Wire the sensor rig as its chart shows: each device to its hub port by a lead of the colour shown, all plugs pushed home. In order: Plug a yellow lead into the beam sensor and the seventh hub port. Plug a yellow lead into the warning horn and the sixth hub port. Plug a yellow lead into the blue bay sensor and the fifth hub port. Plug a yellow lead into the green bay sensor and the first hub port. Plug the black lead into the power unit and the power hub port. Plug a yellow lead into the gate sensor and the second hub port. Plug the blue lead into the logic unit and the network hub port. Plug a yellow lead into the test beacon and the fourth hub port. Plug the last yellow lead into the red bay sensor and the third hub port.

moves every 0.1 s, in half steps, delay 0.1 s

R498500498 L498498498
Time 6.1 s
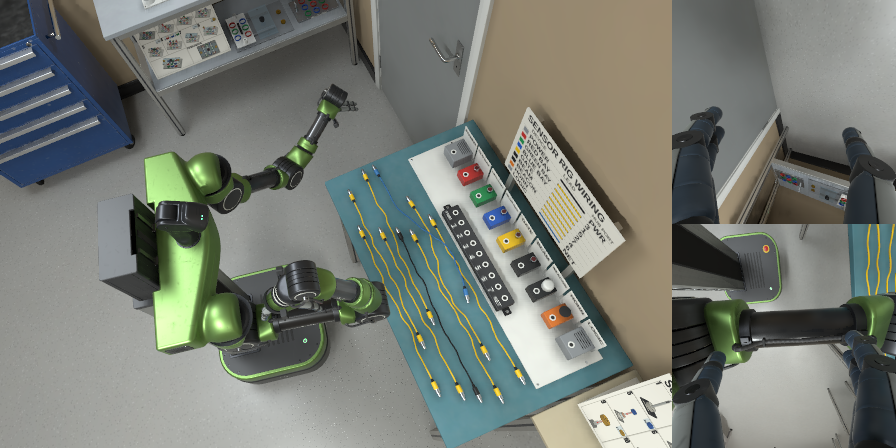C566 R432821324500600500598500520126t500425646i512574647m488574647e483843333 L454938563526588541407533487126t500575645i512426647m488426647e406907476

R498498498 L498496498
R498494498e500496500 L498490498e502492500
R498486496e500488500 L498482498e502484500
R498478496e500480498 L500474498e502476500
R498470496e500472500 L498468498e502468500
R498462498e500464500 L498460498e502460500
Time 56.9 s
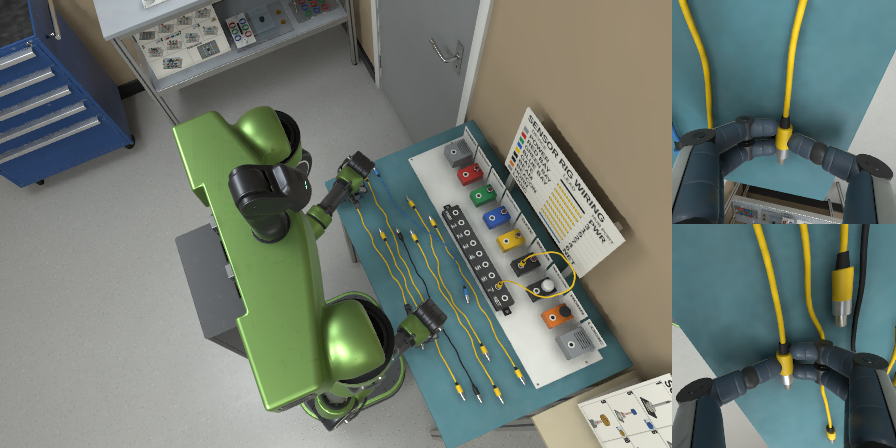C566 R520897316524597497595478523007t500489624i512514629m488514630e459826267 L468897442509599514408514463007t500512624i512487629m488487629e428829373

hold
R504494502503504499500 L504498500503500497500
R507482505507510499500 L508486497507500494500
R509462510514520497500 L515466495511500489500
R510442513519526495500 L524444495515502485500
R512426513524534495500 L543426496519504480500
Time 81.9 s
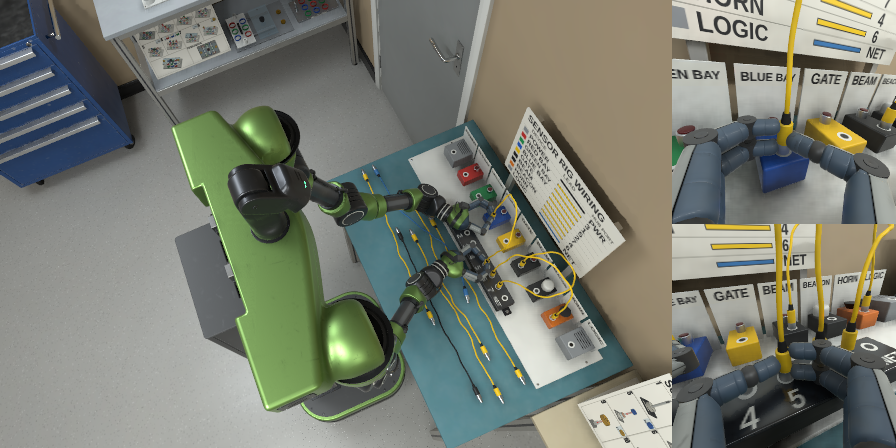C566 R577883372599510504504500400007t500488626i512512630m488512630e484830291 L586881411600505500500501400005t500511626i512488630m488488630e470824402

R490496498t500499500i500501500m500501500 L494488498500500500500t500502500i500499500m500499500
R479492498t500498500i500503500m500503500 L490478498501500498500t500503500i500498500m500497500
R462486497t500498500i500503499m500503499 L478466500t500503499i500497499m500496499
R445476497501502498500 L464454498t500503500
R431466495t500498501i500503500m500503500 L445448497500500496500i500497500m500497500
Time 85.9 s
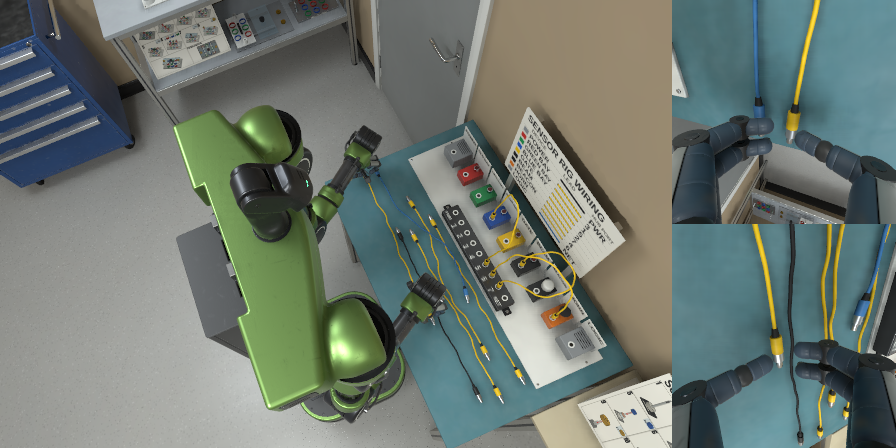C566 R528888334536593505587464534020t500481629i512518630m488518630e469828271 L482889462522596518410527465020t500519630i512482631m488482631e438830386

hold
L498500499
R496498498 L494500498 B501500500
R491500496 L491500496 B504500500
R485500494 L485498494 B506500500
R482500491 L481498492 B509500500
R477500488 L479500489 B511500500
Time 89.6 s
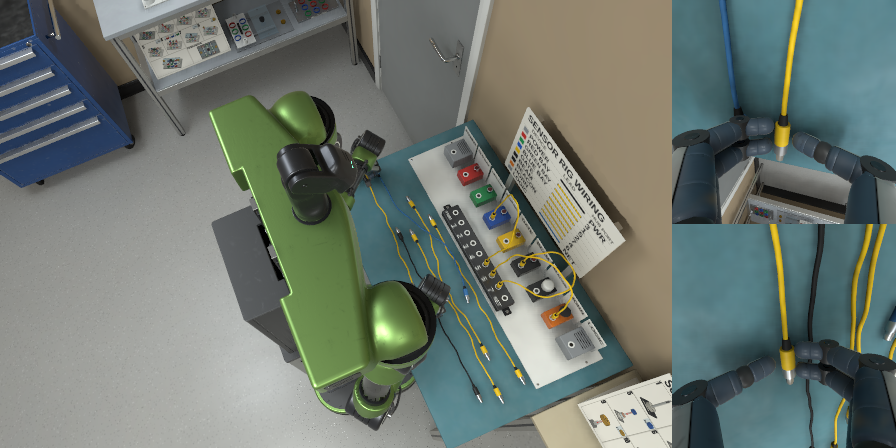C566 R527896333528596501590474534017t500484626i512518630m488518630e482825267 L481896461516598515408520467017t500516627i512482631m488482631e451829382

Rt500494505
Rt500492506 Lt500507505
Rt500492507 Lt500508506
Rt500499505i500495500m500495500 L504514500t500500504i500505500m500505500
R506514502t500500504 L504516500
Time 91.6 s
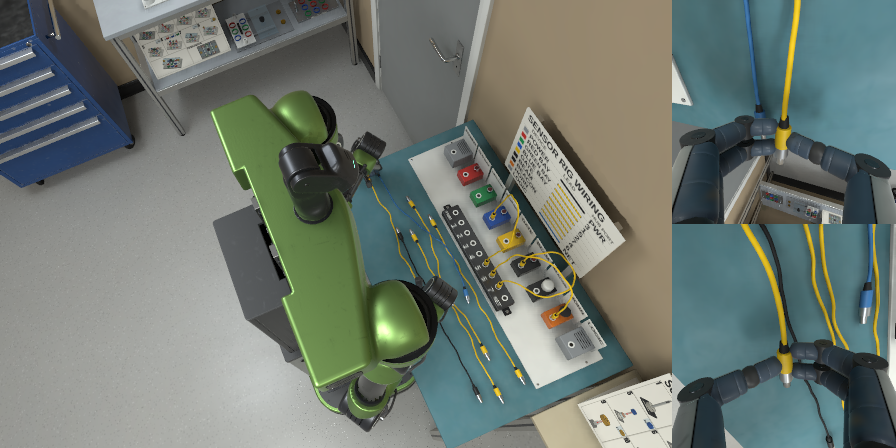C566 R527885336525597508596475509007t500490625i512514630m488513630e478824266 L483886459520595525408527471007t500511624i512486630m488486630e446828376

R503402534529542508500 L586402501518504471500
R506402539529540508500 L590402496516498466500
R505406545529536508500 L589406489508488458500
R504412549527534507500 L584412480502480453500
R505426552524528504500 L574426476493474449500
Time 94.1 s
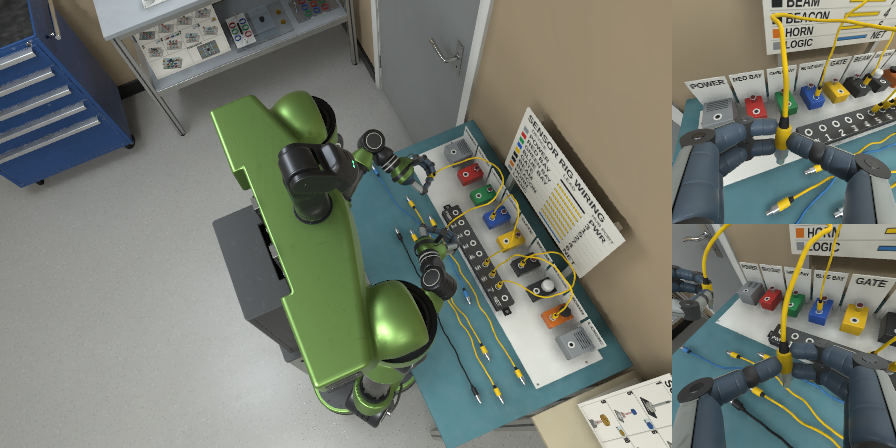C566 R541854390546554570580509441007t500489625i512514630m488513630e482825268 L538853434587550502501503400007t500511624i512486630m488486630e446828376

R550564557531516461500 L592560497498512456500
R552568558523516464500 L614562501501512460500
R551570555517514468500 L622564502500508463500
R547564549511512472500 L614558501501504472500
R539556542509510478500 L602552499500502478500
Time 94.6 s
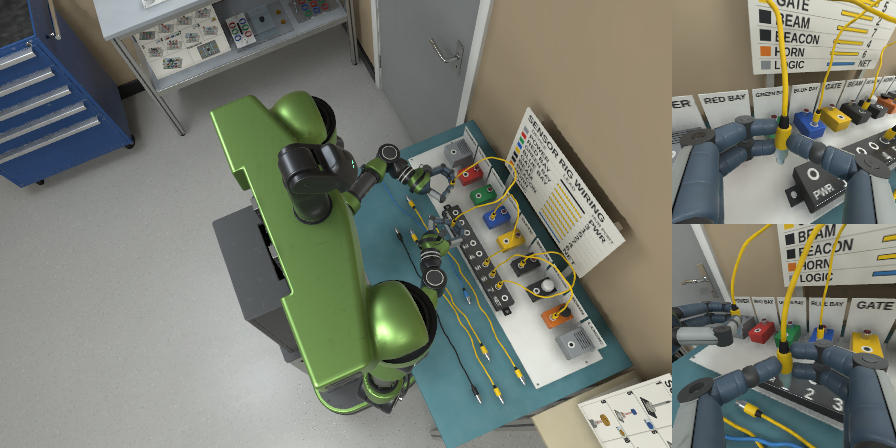C566 R552866402564522573575504434007t500489625i512514630m488513630e490829277 L557865433598521495494501400007t500511624i512486630m488486630e451830388

R532544533507508483500 L585544494502500486500
R524536525505508487500 L570536492
R518528518504506491500 L552528493502498494500
R514520514 L538520496
R507512509502502496500 L523510496
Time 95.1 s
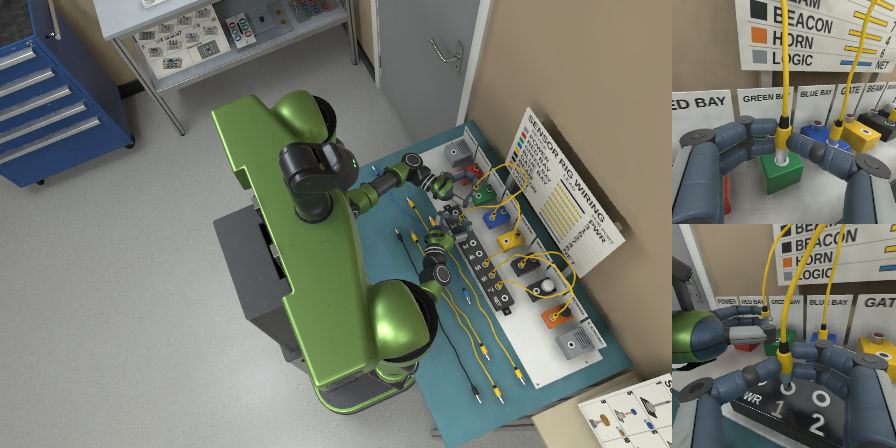C566 R559876410571510570571498429007t500489625i512514630m488513630e497830290 L575874432599509495494502400007t500511624i512486630m488486630e463830401

R503504503 L510504497
hold
hold
hold
hold
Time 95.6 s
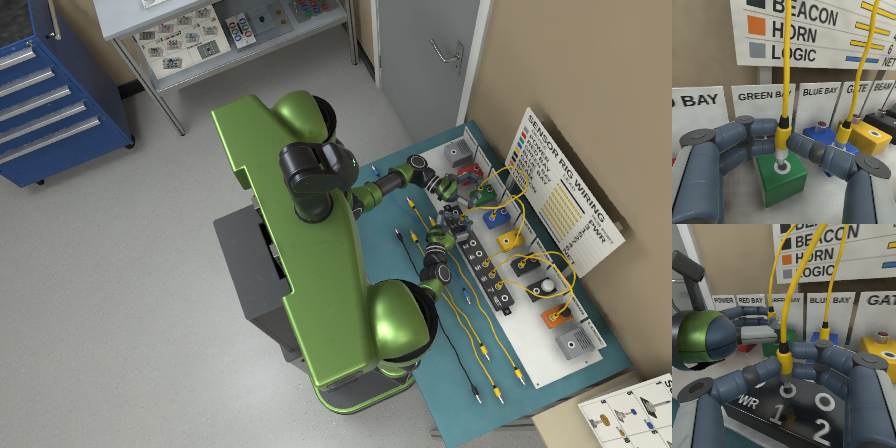C566 R561877411571509569570497428007t500489625i512514630m488513630e498830292 L578876432600509495495503400007t500511624i512486630m488486630e466829403

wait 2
R500504500 L500502496499500497500
R502508501499500502500 L500506496498500495500
R502510501 L500510496
R501512498 L502510496
R499512497 L499512497
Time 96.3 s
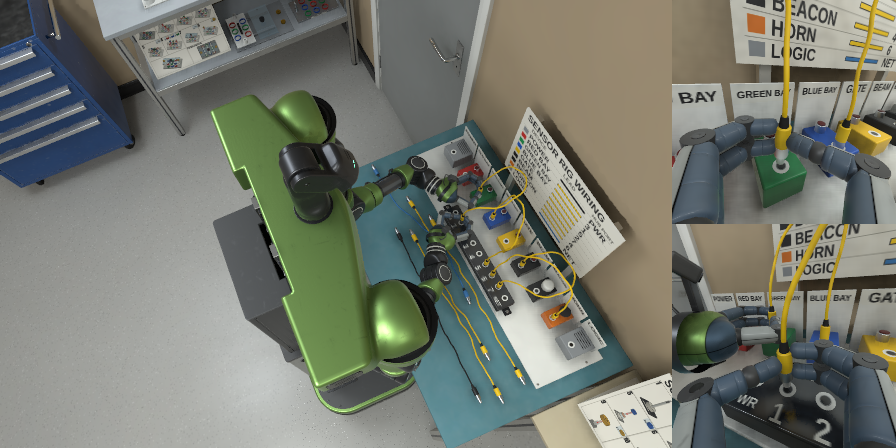C566 R561879411571510569570497428007t500489625i512514630m488513630e499830293 L578876432600507495495502400007t500511624i512486630m488486630e467829403

R499512497 L499510497
L498508499i500514492
R498504499
hold
hold
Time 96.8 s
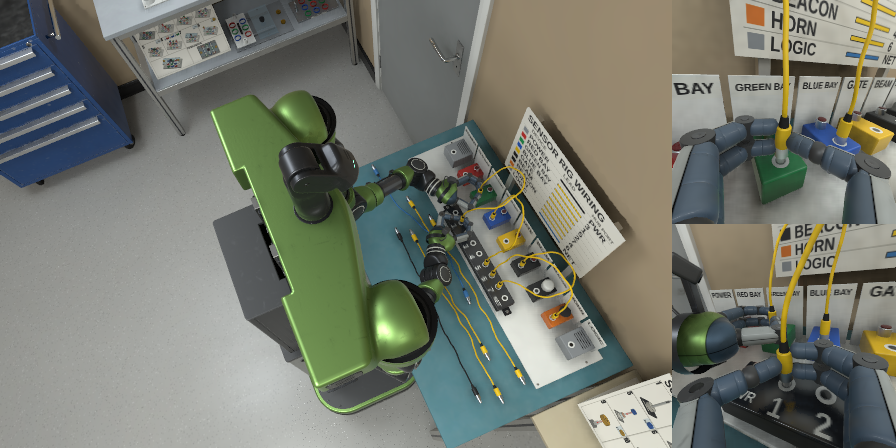C566 R561881411571510569570497429007t500490625i512514630m488513630e499830294 L578878432600506495495502400007t500511624i512486630m488486630e468829404

hold
R500506500 L499504497
R500512500 L499510497
R499516497 L498514499
R499518497 L498518499
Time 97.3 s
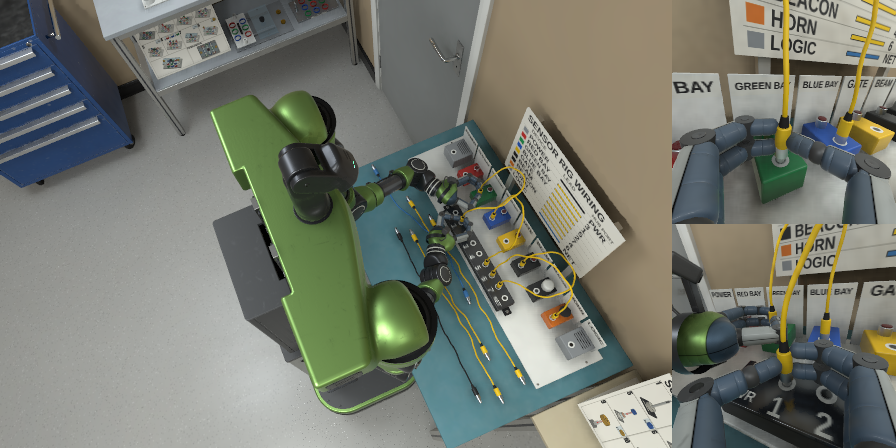C566 R561881411571510569570497429007t500490625i512514630m488513630e500830295 L578879432600506495495502400007t500511624i512486630m488486630e468829405

R499518497 L498518499
R501520498 L498518499
hold
R500514500 L500512500
hold
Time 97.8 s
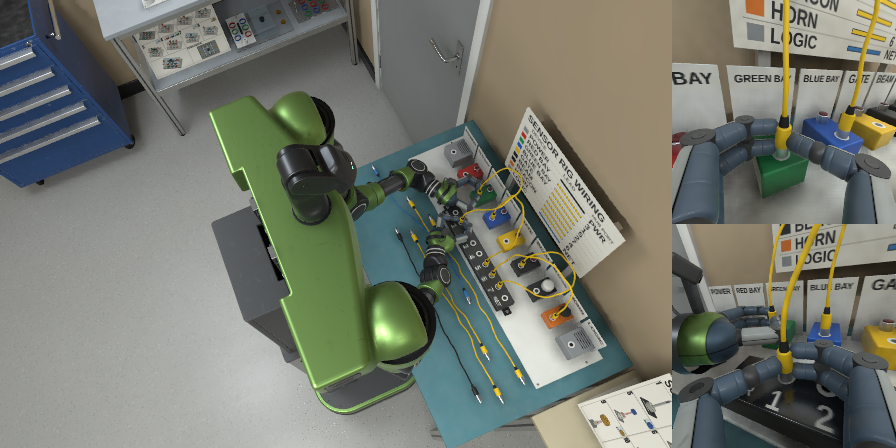C566 R561883411571509570570498429007t500490624i512514630m488513630e501830296 L578881432600506495495502400007t500511624i512486630m488486630e470829406

hold
hold
R501504498t500506497i500493497m500493496 L498502499t500494497i500507496m500507496
R499500497t500499500i500499500m500499500 L498496499t500499500i500501500m500501500
R492496493i500501500m500501500 L494488500t500501500i500499500m500499500
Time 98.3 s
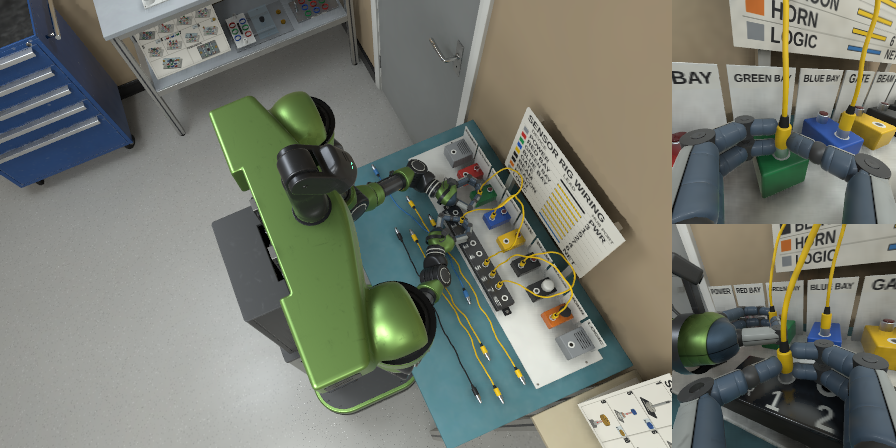C566 R561883411571510569570498429008t500489625i512514631m488514631e500830296 L578881432600507495495502400008t500511625i512486630m488486630e470829406

R485494485t500498500i500502500m500502500 L487478499t500503500i500498500m500498500
R472486473t500498500i500503499m500502499 L477466499i500498499m500498499
R463478463501500498500i500502499 L464456498500502496500
R452468452t500497502m500503500 L449450498t500501501i500498500m500498500
R447456446t500496503i500501500 L435446501t500503503m500498500
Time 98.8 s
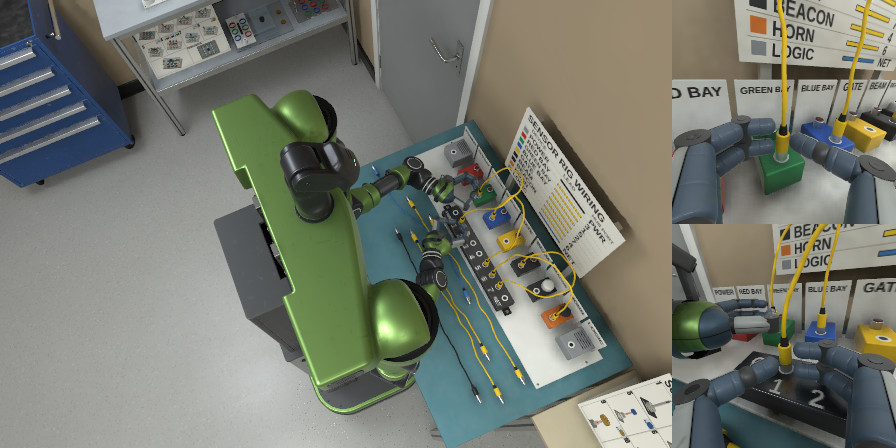C566 R557881407571510569570497429014t500486625i512518630m488516630e497830290 L574876432600506495494501400013t500514625i512483630m488483630e465830402

R445448434499496493500t500496503 L419446502t500504503
R445444419497492486500t500496502 L404446502502502501500t500504503
R444448395495486474500t500497502 L388446495508502507500t500503502
R445452376493482465500 L376448486517504518500
R454460364486482460500 L383458474528506531500
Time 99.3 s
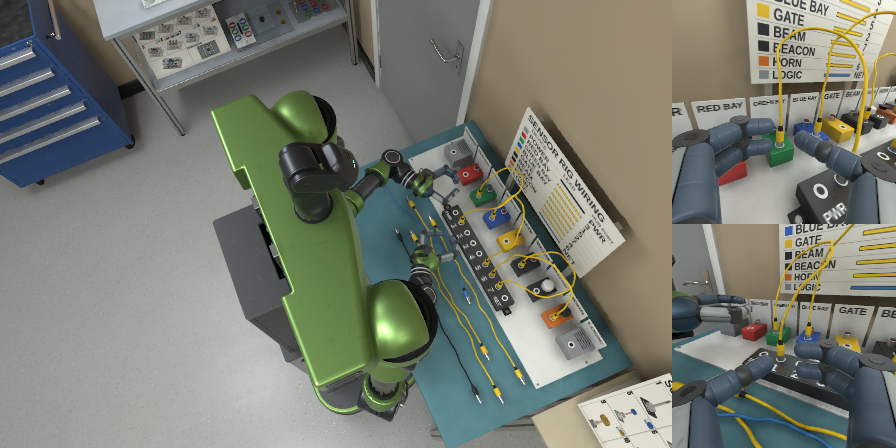C566 R545870390568505573573489432020t500481629i512518630m488518630e489827271 L555864432599508493493504400020t500519629i512482630m488482630e453830391

R471464365482486458500 L401470466535508540500
R518472382479498457500 L437484470540512544500
R567478404475508455500 L467494476540516544500
R609482428472512458500 L490502481540520544500
R631488443470512462500 L497506481542520545500
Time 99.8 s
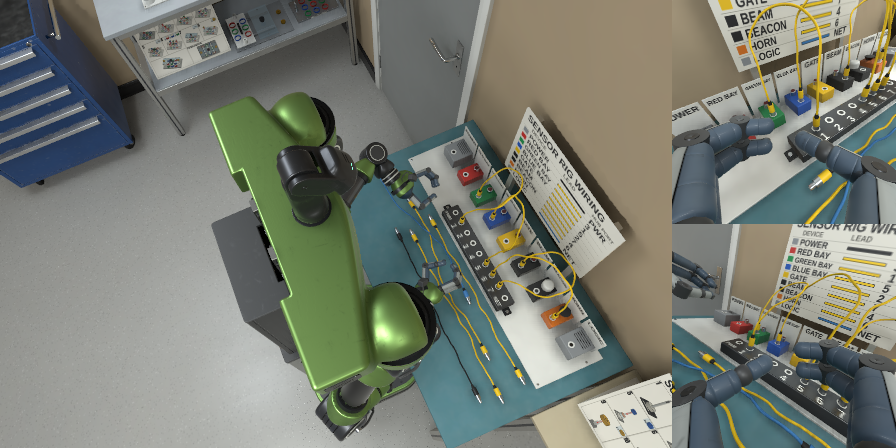C566 R547863365565495576568457440021t500480629i512518630m488519630e466819262 L539860426592538492481526405020t500519629i512482630m488482630e445827376

R645492462472510467500 L496510479543520543500
R654496478475506472500 L489512474545520544500
R656496488475502477500 L479516466544518546500
R654496487472498478500 L465520460544518546500
R639494471462494478500 L442524451542516545500
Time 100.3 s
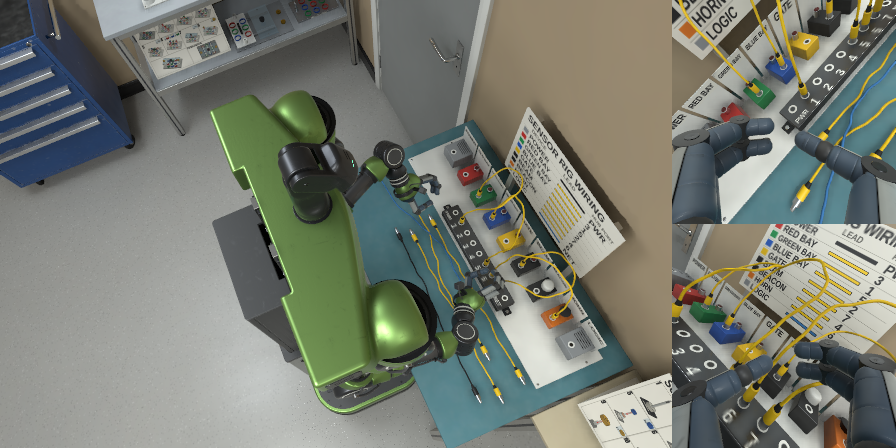C566 R578862359567495574553433448021t500480629i512518630m488519630e469825283 L536864421573568497457543421020t500519629i512482630m488482630e440827379

R619494447450492480500 L417526444538516544500
R585494420440494484500 L399528439535518542500
R553496403434496488500 L393532439534520540500
R518498388431500494500 L410544446534526540500
R490502381433502501500 L434556456534530538500
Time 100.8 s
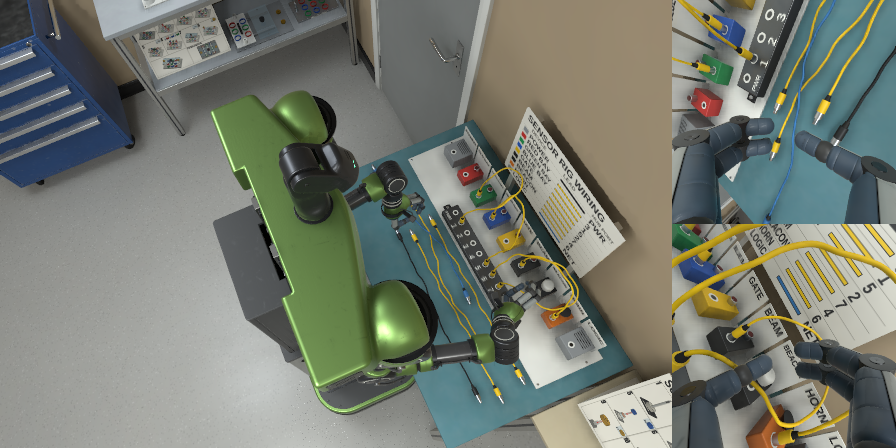C566 R598862346563516576544412481021t500480630i512518630m488519630e485829291 L518871409549587510433545441020t500519629i512482630m488482630e425824380

R466506376432506507500 L459568468531532536500
R452510374434510514500 L474576479525528534500
R439514374436512519500 L486572488517518528500
R433518373439516523500 L492560493509510521500
R434524376439516527500 L498538495
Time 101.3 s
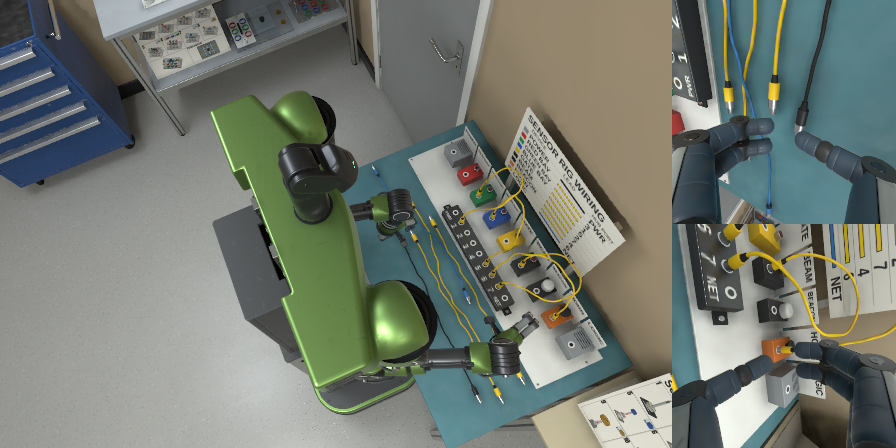C566 R591864319563553557551417521021t500480630i512518630m488519630e479828293 L510885404530593520414535463020t500519629i512482630m488482630e422824392

R437528379442518530500 L497520497500502506500
R435536385446520536500
R431546388449522540500
R422558395457524543500
R414566404465524544500 L500498500
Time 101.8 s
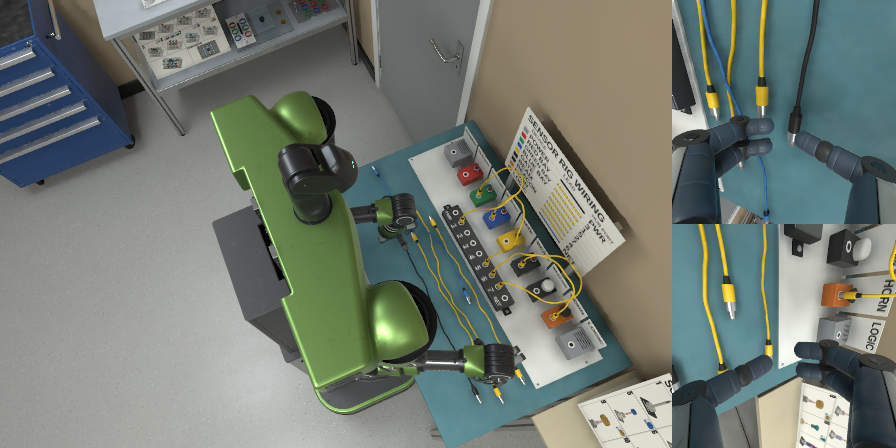C566 R577872292552583521572444541021t500480630i512518630m488519630e476827295 L510889403526594520412532464020t500519629i512482630m488482630e425825393

R415570422474524541500
R423568440483520536500
R439558460491516529500
R455548473495512522500
R473530487
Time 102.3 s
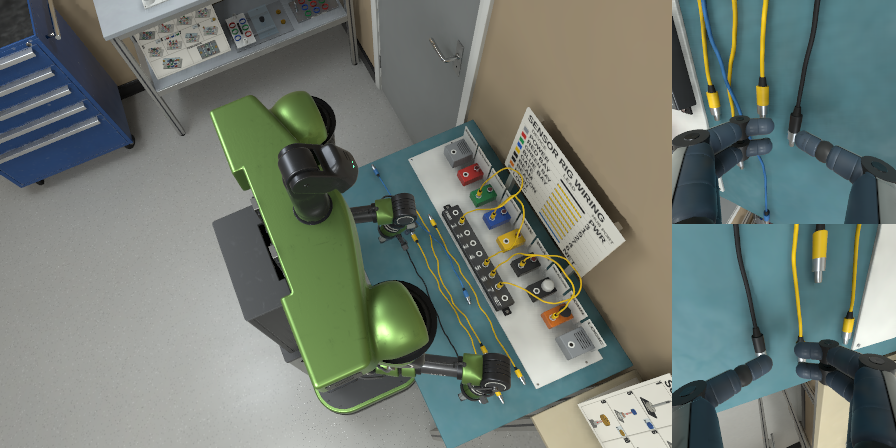C566 R561886277530595502589471535021t500480630i512518630m488519630e475827297 L510889403526594520412532464020t500519629i512482630m488482630e425825393

hold
hold
hold
R498500499
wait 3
R500502500 L500502500
hold
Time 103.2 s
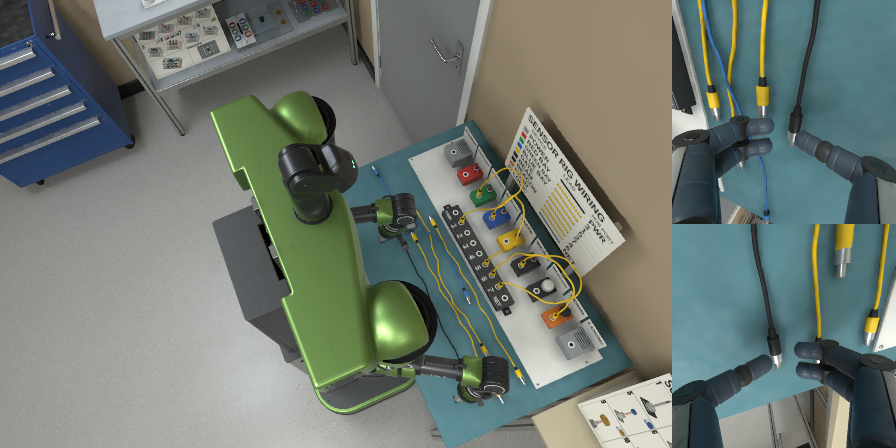C566 R559889276526597501591475534021t500480630i512518630m488519630e475827297 L510889403526594520412532464020t500519629i512482630m488482630e425825393

hold
hold
R495510502498500506500 L496510498499502502500
R492520503496498509500 L492522499498502506500
R492530503495498511500 L492530499497502507500
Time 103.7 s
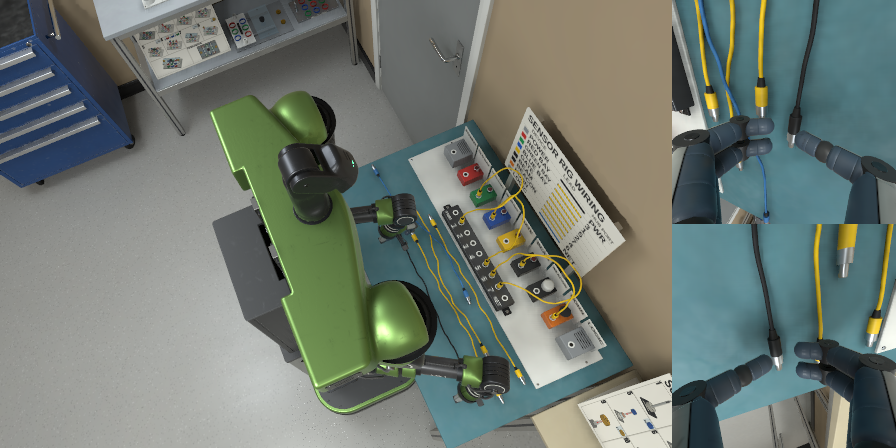C566 R558890276525597500591477534021t500480630i512518630m488519630e476827297 L510890403526595520412531465020t500519629i512482630m488482630e425825393

R495532502496498509500 L496532500496502509500
R498534499497500507500 L498534499497500507500
R498532499497500507500 L500534500497500507500
R498522499 L500524500
R500518500
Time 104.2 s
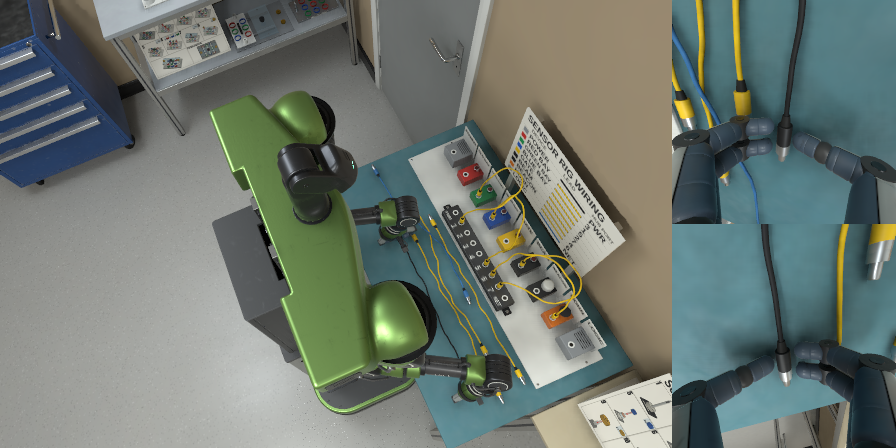C566 R557896276518598497592484535019t500483627i512518630m488519630e478828296 L508896403520596517410525465017t500516626i512482630m488482630e428826393

Rt500496504 Lt500505505
Rt500495505 Lt500507506
Rt500494506 Lt500509507
Rt500493507 Lt500510508
Rt500492507 Lt500511508
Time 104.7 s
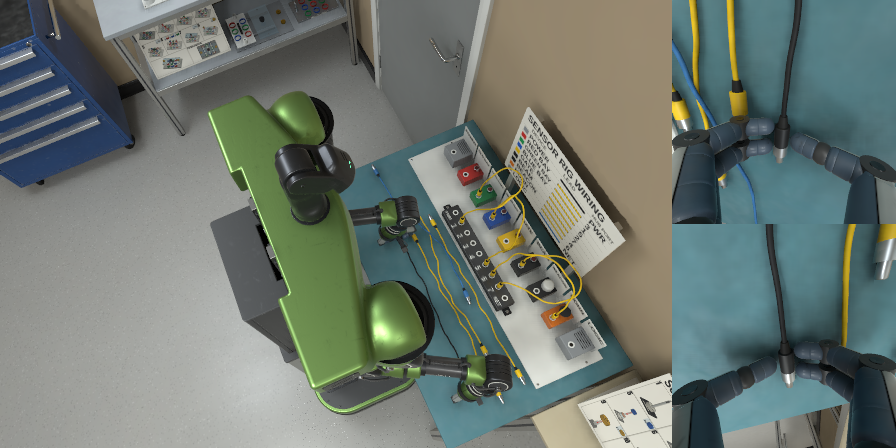C566 R557897276517598497592485535017t500484626i512518630m488519630e479828295 L508896403520597517410525465016t500515625i512482630m488482630e429826392

Rt500499505i500496501m500495500 L504514502t500501505i500505500m500505500
R504516502t500501503 L504516502t500500504
Ri500495500m500495500 Lt500500504m500505500
R506516502t500496504i500495500m500499500 L506514502t500505504i500501500m500501500
Rt500499502i500497499m500497499 Lt500499501i500505497m500505497
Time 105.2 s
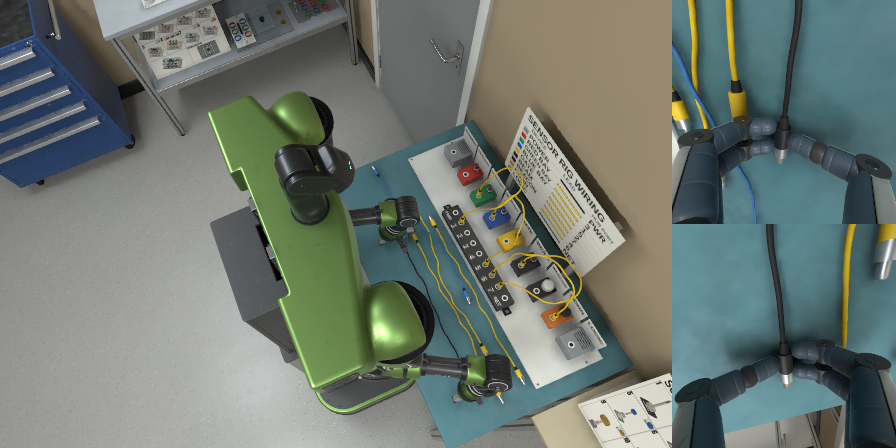C566 R557897276517598497592485535011t500487626i512515631m488515631e479828295 L508897403520597517410525465010t500511625i512485631m488485631e429826392

Rt500506498i500492496m500492496 Lt500493497i500511494m500511494
Rt500512493i500487493m500487492 Lt500488494i500514492m500514492
Rt500513493i500487493m500487492
hold
Li500513494
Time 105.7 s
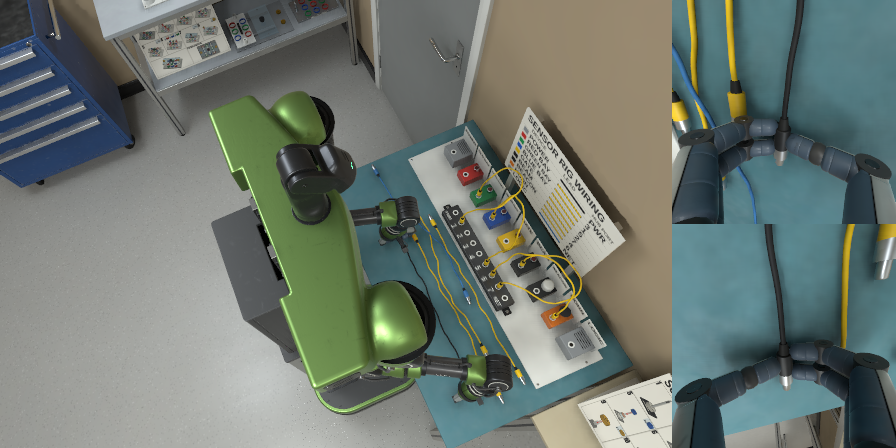C566 R557897276518598497592484535008t500489624i512514628m488513629e479828295 L508897403520597517410525465007t500510623i512486629m488486630e429826392

R501508503i500487495
R502498505500500496500 L503498499499494497500
R504482510499498491500 L503488497496488494500
R512460518500496485500 L504472495493480491500
R522440526498492478500 L502454494492476488500
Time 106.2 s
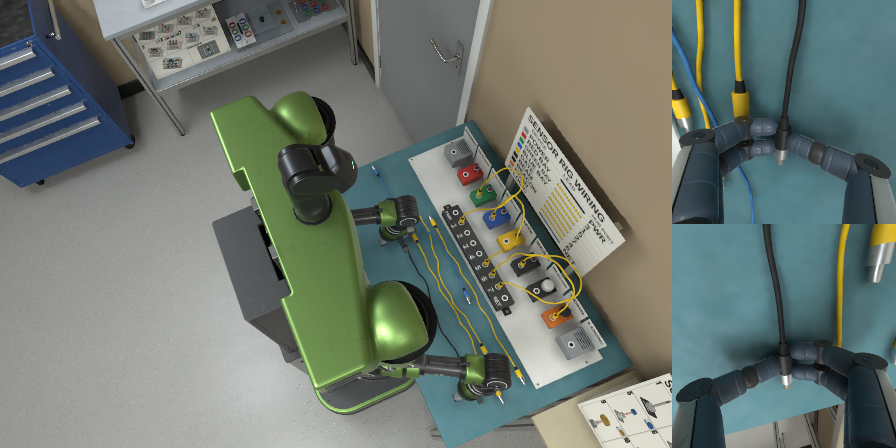C566 R558896277521598497592482536007t500489625i512513630m488513629e478828296 L509896403521596517412526461007t500510624i512486630m488486630e428826392

R538422539501490472500 L500440494489468485500
R551414551503488467500 L500432494486464481500
R561406562506488464500 L500426494483460482500
R561406568509490463500 L505424493482458482500
R558406575513496462500 L506422496479458483500
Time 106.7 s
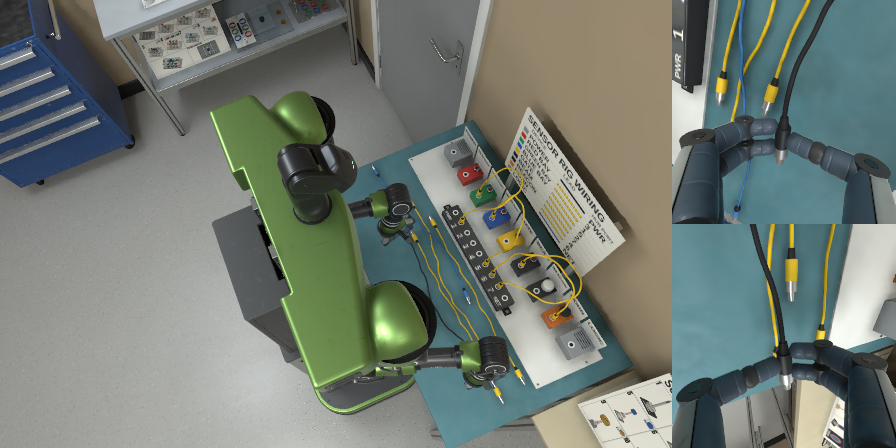C566 R568879287541591501583462542007t500489625i512513630m488513629e474827293 L510883401529595514428531438007t500510624i512486630m488486630e422824389

R550410583518502462500i500487492m500488494 L507422499479456483500
R542412593526508463500 L513422505479458483500
R529420598533512466500 L523424512478458480500
R506436602540518475500 L544428524479460478500
R483454601545524486500 L565434535481464477500
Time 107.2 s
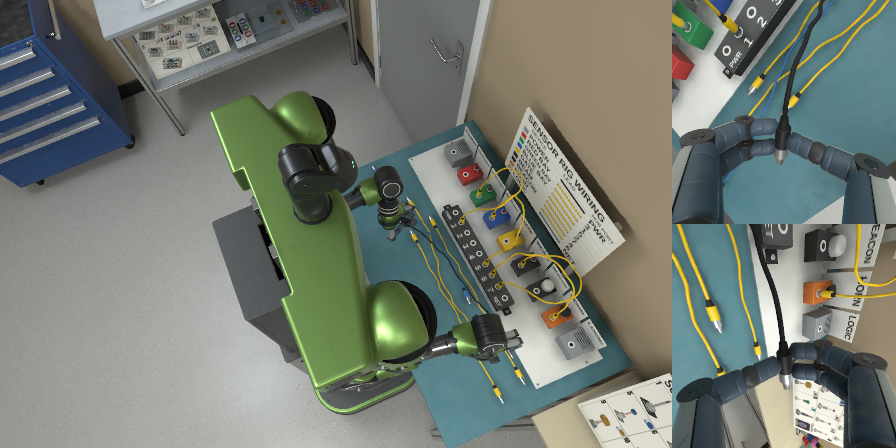C566 R578860306564576511571436530007t500489625i512513630m488513630e473827288 L513867402537592510455527415007t500510624i512486630m488486630e420822382

R451470594548528498500 L576440542483470478500
R426480586549530507500 L575448544485476479500
R405484580550530516500 L561456540488480482500
R396484574549530522500 L548464537489484485500
R403480575550528527500 L532470533490486487500
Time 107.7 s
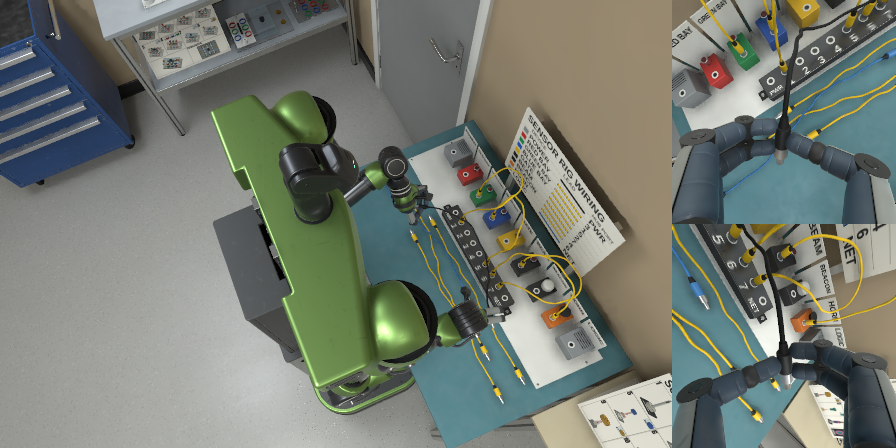C566 R566854326567571522574433492007t500489625i512513630m488513630e466823279 L528855411549587508477521405007t500510624i512486630m488486630e432826381

R417476576550526527500 L523474529490488487500
R433474579550522527500 L515480528492490488500
R443476581552520526500 L512482529491490490500
R453484582551520527500 L509486530493490491500
R461492586551518527500 L508488529493492491500
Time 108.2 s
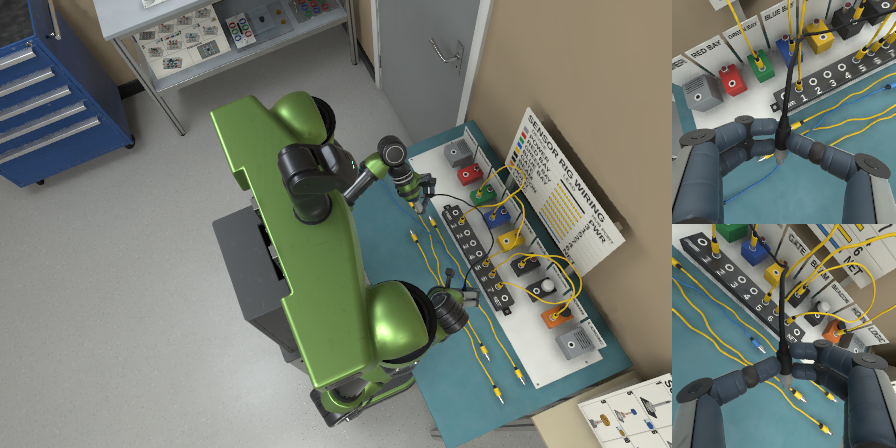C566 R550848342559572536580456458007t500489625i512513630m488513630e462819268 L532850417555583506487516402007t500510624i512486630m488486630e438827381

R467500586553518528500 L504492528493492491500
R471504587554516526500 L499492528493492491500
R476510590555516525500 L497494529493492491500
R483512595554516522500 L494494530494492489500
R490516599556518516500 L493496532494490489500
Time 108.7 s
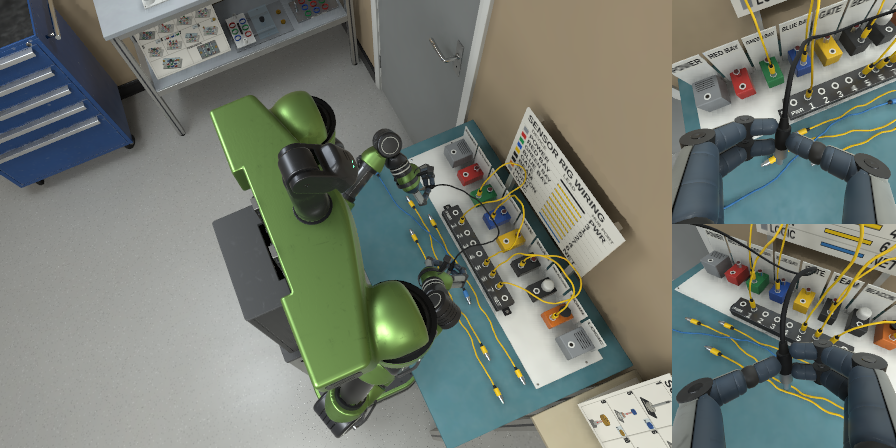C566 R543848362551566555578492438007t500489625i512513630m488513630e464818263 L533848423560580505493511401007t500510624i512486630m488486630e442828381

R494522605556520510500 L493496534495490487500
R496528611556524501500 L491498537495490485500
R497534613551528491500 L490500539494490483500
R500540612538536481500 L485504541494490483500
R500540610528544475500 L483506543495488481500
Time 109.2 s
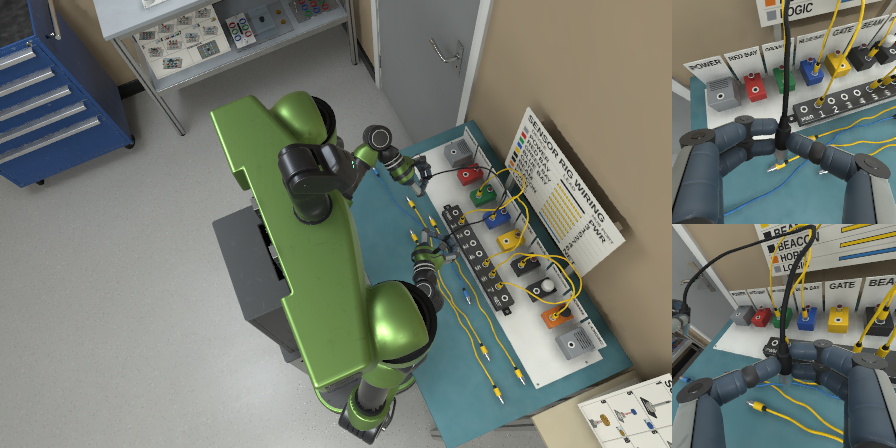C566 R542852385559542569567521429007t500489625i512513630m488513630e478821259 L532847431568573506501507400007t500510624i512486630m488486630e444828378

R501540608514548471500 L480506544496488479500
R500538601503552471500 L479510546496486477500
R502540591491554475500 L484512550497488475500
R503538581483554478500 L494516556501492472500
R507536572480552481500 L518520572504500469500
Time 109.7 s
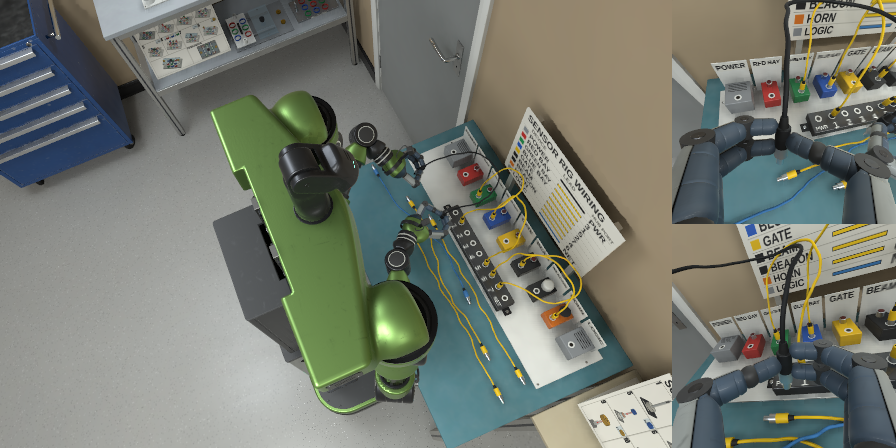C566 R544860407586524544542515410007t500489625i512513630m488513630e498829279 L528849441578561510511503401007t500510624i512486630m488486630e447828375

R513536564477550482500 L540524588506506464500
R519536549481538484500 L561532598506508459500
R525534534487526484500i500486491m500488494 L571540602505510457500
R529536518493514486500 L579548597505508457500
R534536507498506488500 L584552586504508458500
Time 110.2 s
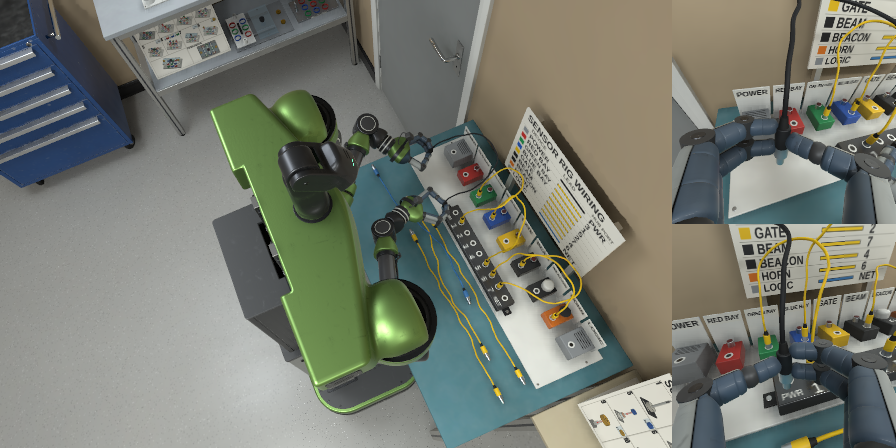C566 R548868418598515515515499401007t500489625i512513630m488513630e498829310 L539855460593536507507503400007t500510624i512486630m488486630e455830390

R536534502499500491500 L582556568502504464500
R534532501500498494500 L577558551501502470500
R530528501 L566556534501500477500
R525526502501498498500 L556548521500498483500
R519520501 L544538509500498489500
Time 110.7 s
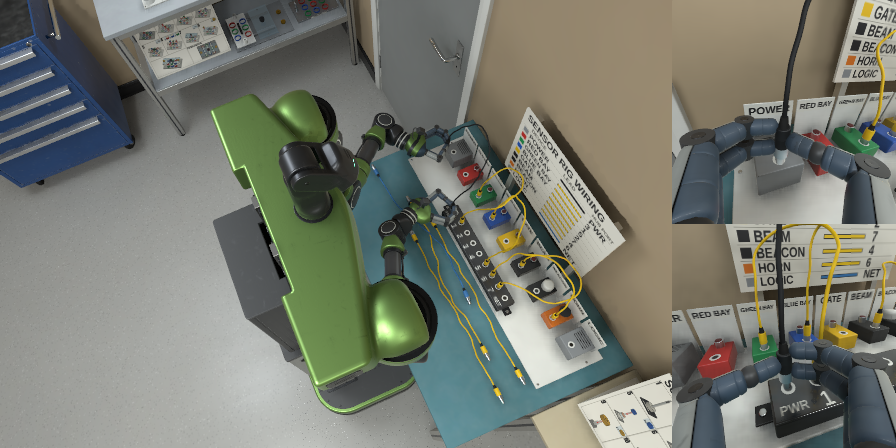C566 R555875419599509514514497401007t500489625i512513630m488513630e499827318 L556867473599512505504503400007t500510624i512486630m488486630e465828413

R513514499 L532528502
R508506497 L518516499t500489493i500514492m500513494
L508508497500500500500
hold
L499498497
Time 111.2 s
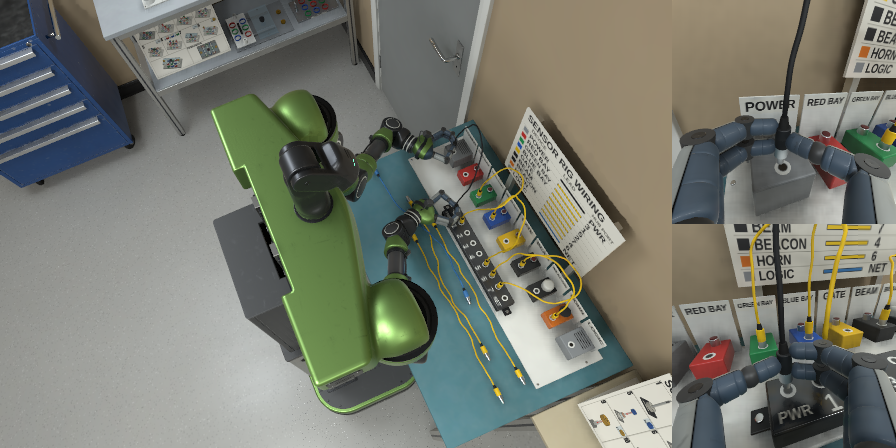C566 R558877419599509514515498401007t500489625i512513630m488513630e500826320 L561872474599509506505503400007t500510624i512486630m488486631e470826421

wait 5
L499496497
hold
hold
hold
R502502496501500498500 L500502494498500499500
R504506495502500496500 L499504491497500497500
R504508495 L499508491
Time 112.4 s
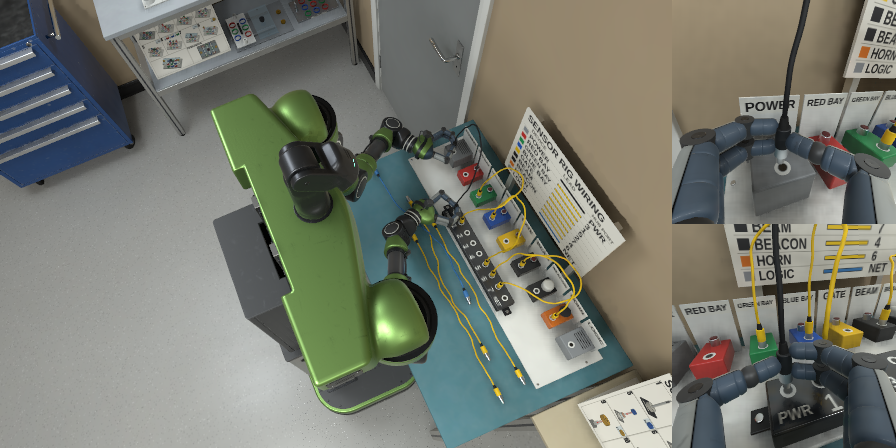C566 R558877419599509514515498401007t500489625i512513630m488513630e500826320 L561872474599509505505502400007t500510624i512486630m488486631e470826421

R502510496 L498510495
R499510497 L499510497
R499512497 L499510497
L499508497
hold
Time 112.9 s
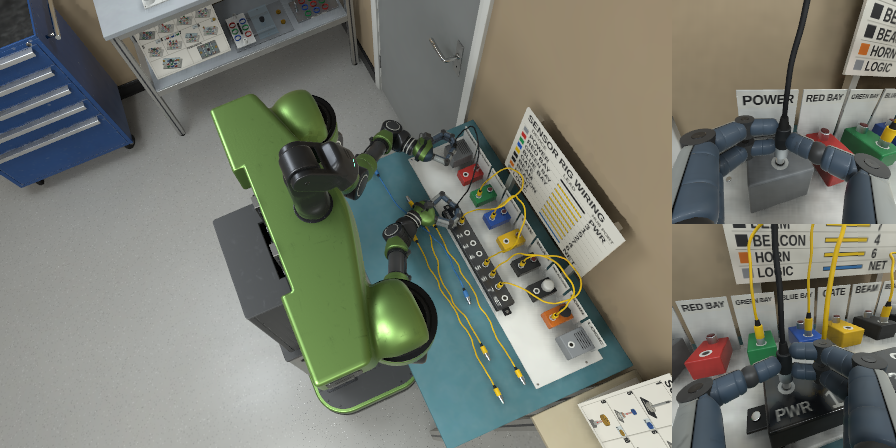C566 R558880419599507514515498401007t500489625i512513630m488513630e501825323 L561874474600508505505501400007t500510624i512486630m488486631e471825422

hold
hold
R501506498 L499504497
R501510498 L499508497
R499516497 L499514497
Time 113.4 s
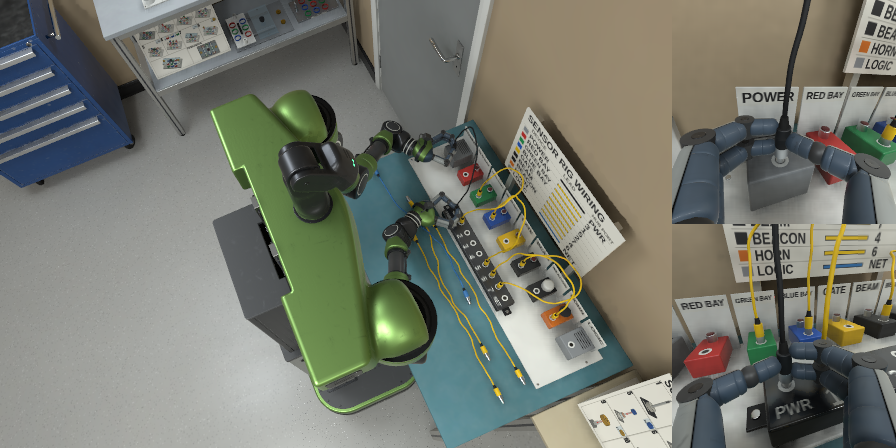C566 R558880419599508514515498401007t500489625i512513630m488513630e501825324 L561875474600508505505501400007t500510624i512486630m488486631e471825423

R499518497 L499516497
R500518496 L499516497
R502518496 L500518496499500502500
R502516496
hold
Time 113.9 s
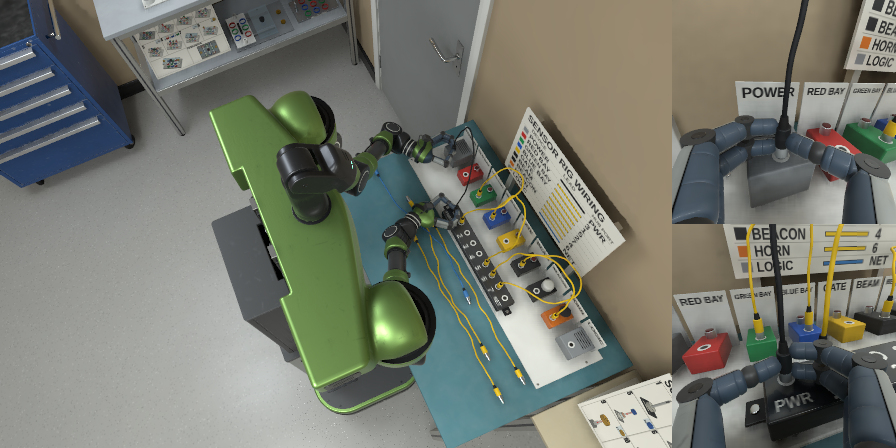C566 R558882419599507514515498401007t500489625i512513630m488513630e501824327 L561877474600507505505502400007t500510624i512486630m488486631e472824425

R502510496
hold
Li500513493m500513492
hold
R502506496t500506497i500493496m500494497 L499504497t500494497i500507497m500507496
R502500496t500499500i500499500m500499500 L499498497t500500499i500501500m500501500
R495496496500500500500t500499500i500501500m500501500 L495494496t500501500i500499500m500499500
